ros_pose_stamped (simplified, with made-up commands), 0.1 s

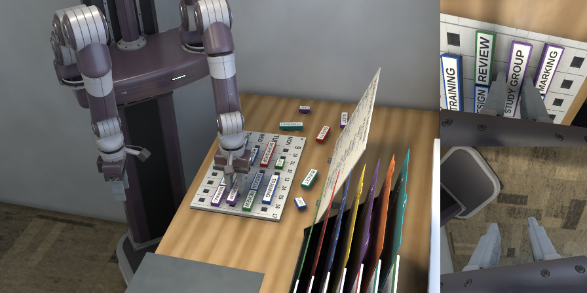R 317 -188 77, 0 0 -100, 90 -43 0, 42. L 408 113 32, -1 0 -100, -67 -75 0, 24. Base. Camera 1584 -374 1106, -75 29 -59, 41 91 -8
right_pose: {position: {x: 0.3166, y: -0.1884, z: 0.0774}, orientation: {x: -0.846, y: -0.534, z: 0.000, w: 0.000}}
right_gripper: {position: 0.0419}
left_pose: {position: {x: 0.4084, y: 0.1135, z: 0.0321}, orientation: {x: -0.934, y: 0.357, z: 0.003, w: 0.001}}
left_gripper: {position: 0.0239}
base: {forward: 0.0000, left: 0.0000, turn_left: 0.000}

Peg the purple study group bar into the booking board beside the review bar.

right_pose: {position: {x: 0.3170, y: -0.1886, z: 0.0772}, orientation: {x: -0.846, y: -0.534, z: 0.000, w: 0.001}}
left_pose: {position: {x: 0.4100, y: 0.1125, z: 0.0233}, orientation: {x: -0.934, y: 0.357, z: 0.003, w: 0.001}}
left_gripper: {position: 0.0000}
